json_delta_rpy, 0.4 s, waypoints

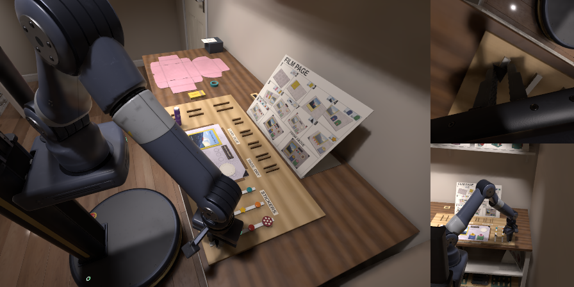R 381 -381 36, 0 0 -100, -72 70 0, 18. Base. Camera 307 -550 594, 25 65 -72, 94 -35 1

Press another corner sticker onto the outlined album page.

{"arm": {"position": {"x": 1.5, "y": 2.3, "z": 19.2}, "rotation": {"roll": 0.0, "pitch": 0.0, "yaw": -1.0}, "grip": 0.11}, "base": {"forward": 0.2, "left": 0.1, "turn_left": 0.0}}
